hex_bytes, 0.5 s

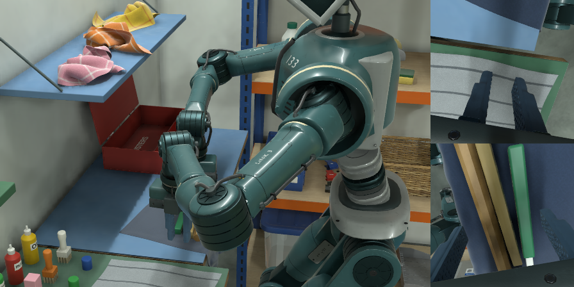R -52 750 1270, 0 100 0, -100 0 7, 84. L -77 717 1074, 0 100 0, 96 0 -26, 24. Base. Camera 799, 0 42 91, 100 0 0

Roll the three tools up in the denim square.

7FE80287C8008008003C5800800800800800800C75800800800
